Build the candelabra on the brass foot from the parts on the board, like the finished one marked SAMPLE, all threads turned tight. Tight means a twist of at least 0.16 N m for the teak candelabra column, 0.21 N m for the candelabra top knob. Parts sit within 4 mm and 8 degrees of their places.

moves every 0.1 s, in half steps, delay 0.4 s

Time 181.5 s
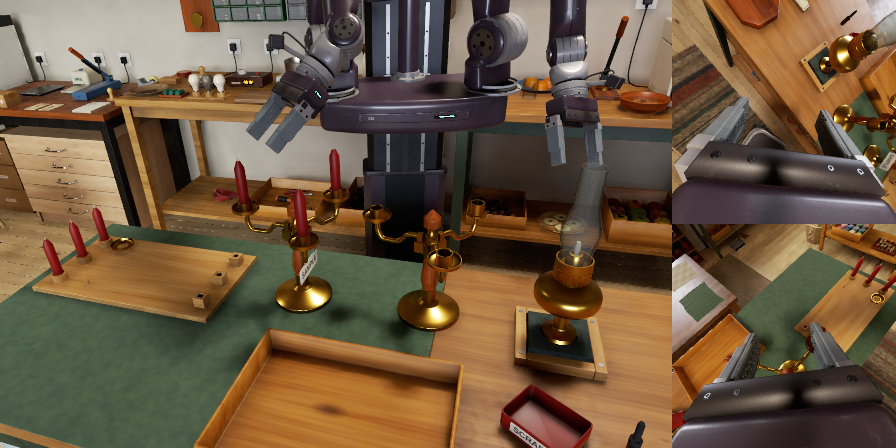C530 R459577449435564460446498584071e494488516 L613605474503583444411477461094e599492520

R407530542499516503500
R404540545499516503500
R404550550499518503500
R408558550499518503500
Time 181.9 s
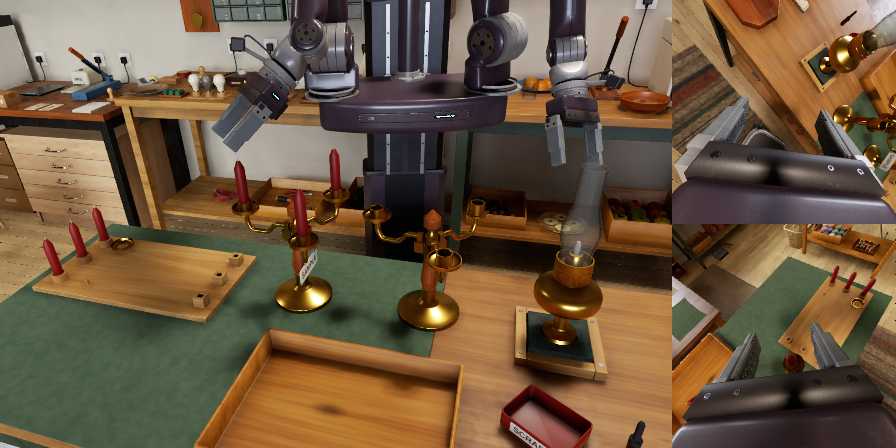C530 R443578456431564466455498589071e488487518 L613605474503583444411477461094e599492521

R412564548499516503500
R416570549499514503500
R422574548499514503500
R425578550499516503500
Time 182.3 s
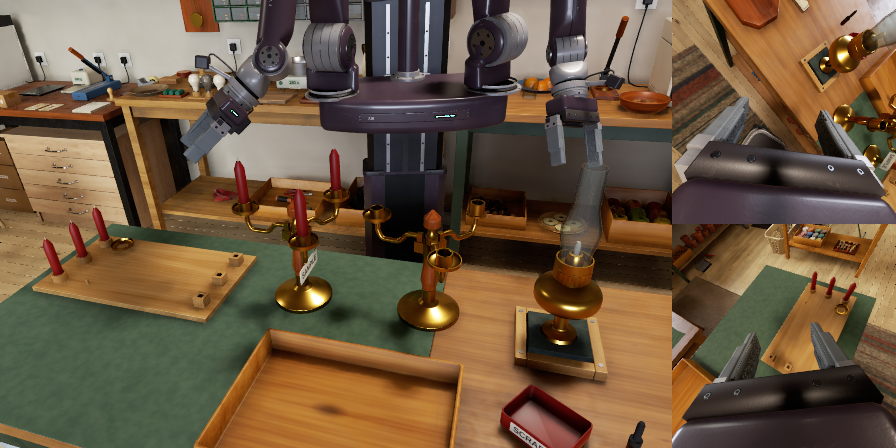C530 R423586465427563474465498594071e479492515 L613605474503583444411477461094e600492520

R427578549499514503500
R427578549499514503500
R427578549499514503500
R425578550499514503500
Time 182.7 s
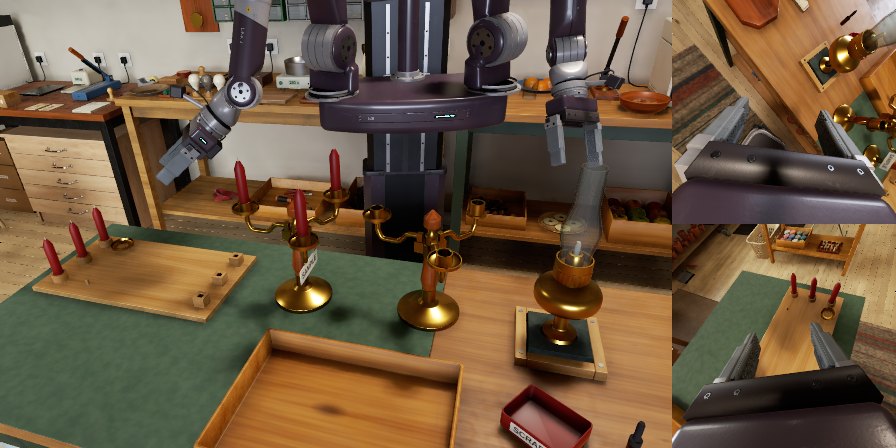C530 R403602476424562483477498597071e467503510 L613605474503583444411477461094e600492520

R427578549499514503500
R429578548499514503500
R429576548498514501500
R431572549498512501500
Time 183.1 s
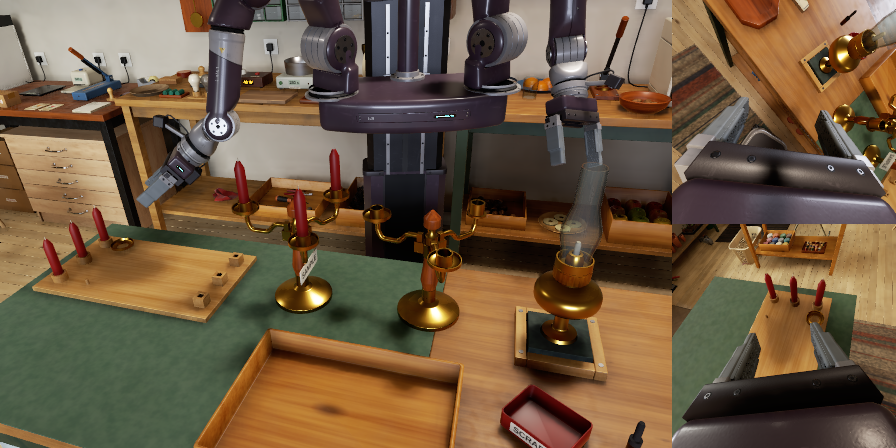C530 R389617485422561490487499599071e453518508 L613605474503583444411477461094e600492520

R436566545501510502500
R451552535501508502500
R467536524498506501500
R484518513498504501500
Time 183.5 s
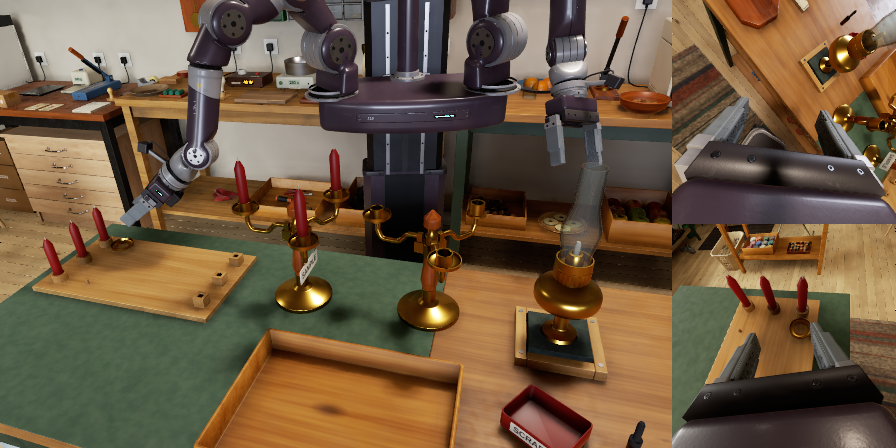C530 R373633495420561498497500600071e440535510 L613605474503583444411477461094e600492520

hold
hold
R503502501
hold
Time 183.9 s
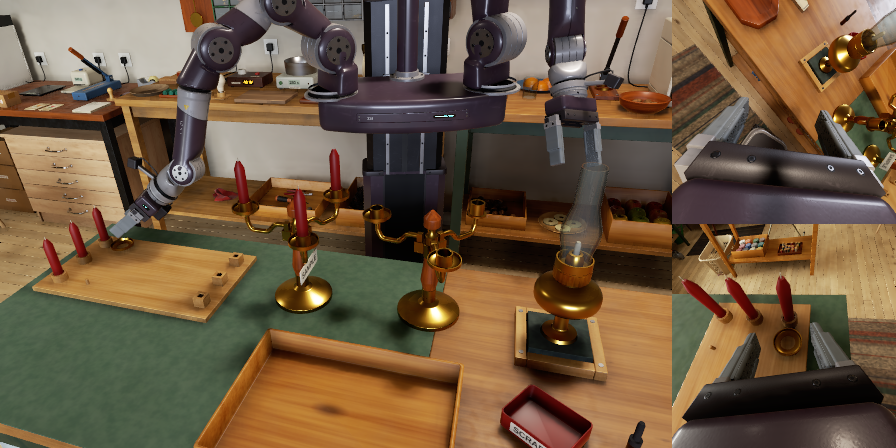C530 R361645502420560503503500600071e433547513 L613605474503583444411477461094e600492520

hold
R503502501
R504502500
hold
hold
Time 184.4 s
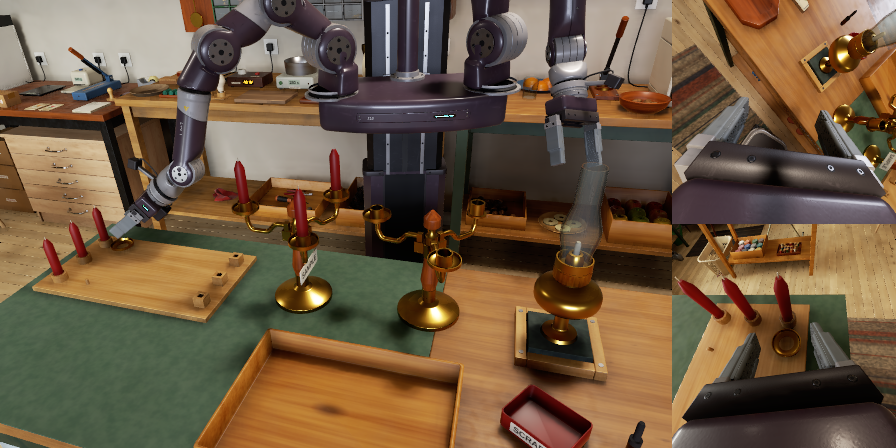C530 R361645503420560503504500600071e432548513 L613605474503583444411477461094e600492520

hold
R493518499
R484536498
R482540499
R483538500
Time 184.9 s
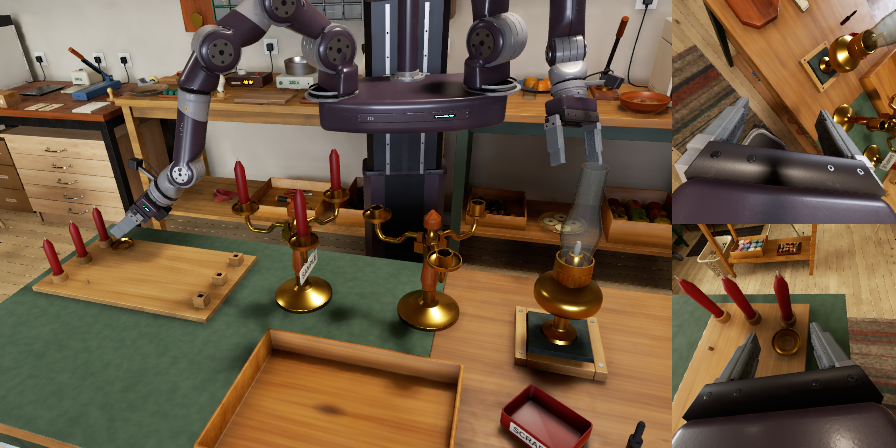C530 R361646503420560503504500600071e432548513 L613605474503583444411477461094e600492520

R485532500500498500500
R489526500
R496516501500500500500
hold
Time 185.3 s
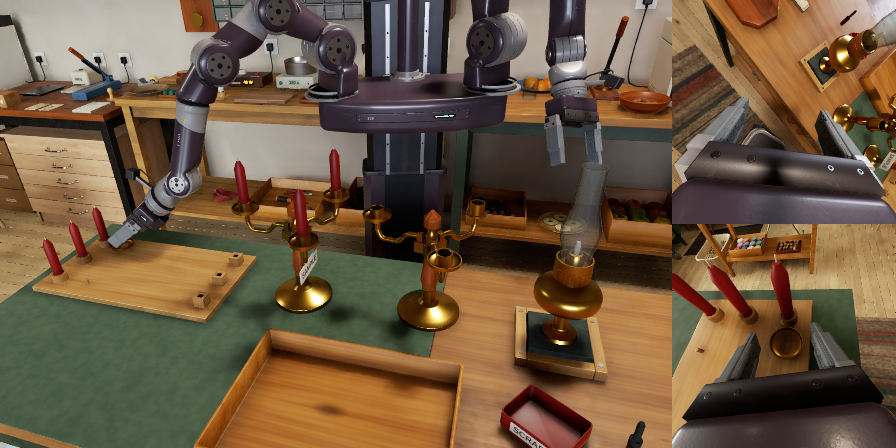C530 R358652503420560503504500600071e431555513 L613605474503583444411477461094e600492520

hold
R502500499500500500460
R500500500500500500460
R501502502500500500460
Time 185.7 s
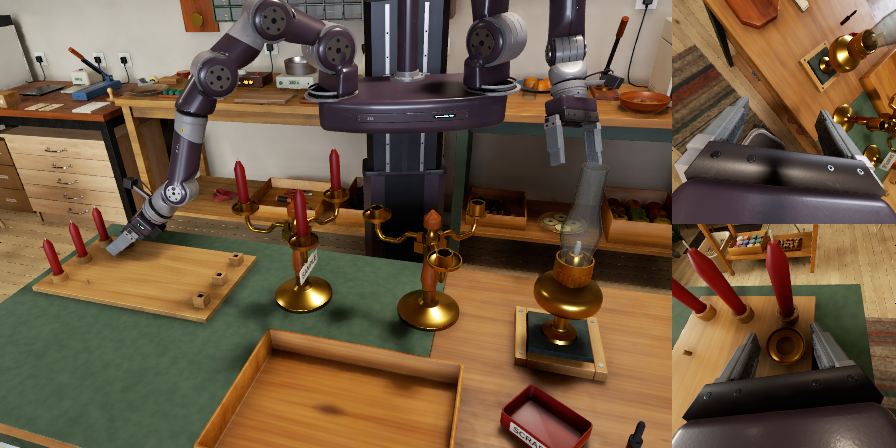C530 R355657503420560503504500600071e429561513 L613605474503583444411477461094e600492520

R503502501500500500490
R503502501500500500490
R503502501500500500490
hold
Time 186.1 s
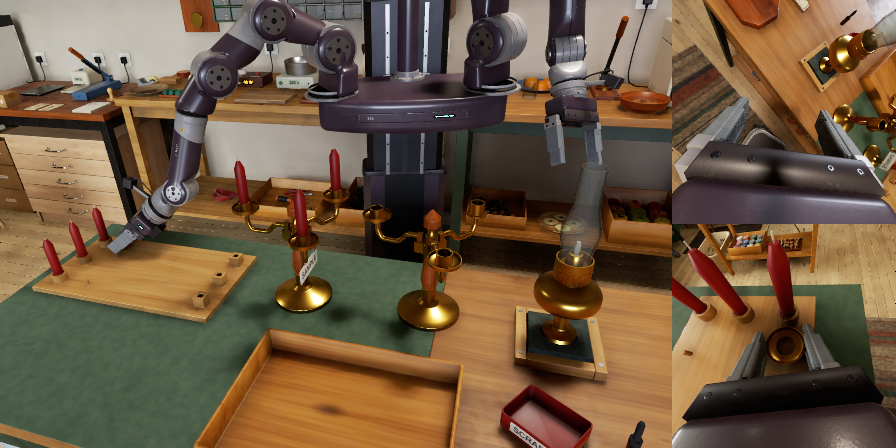C530 R355657502420560503504500600052e429561513 L613605474503583444411477461094e600492520

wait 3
R503478501
R506454498500498500500
R520434485500494500500
R542424475501490502500
R557418466501486502500
R565416459500484500500
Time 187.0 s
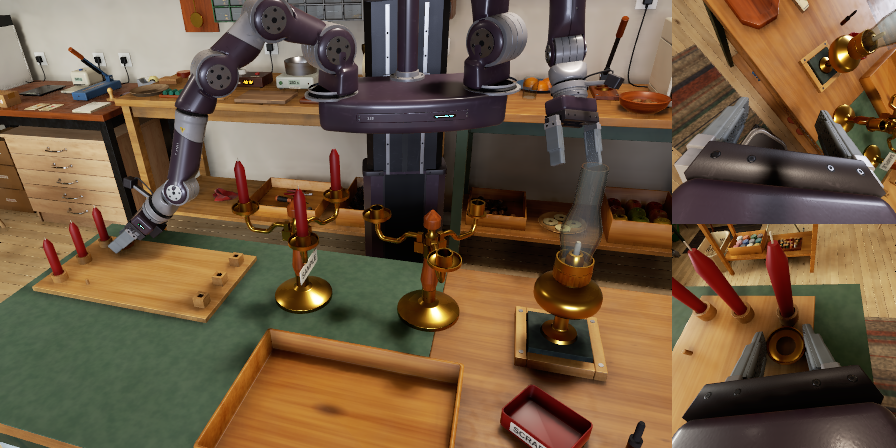C530 R356656503420560503504500600052e429559513 L613605474503583444411477461094e600492520

R566418456500482500500
R568418455500482500500
R571420456500482500500
R572420454500482500500
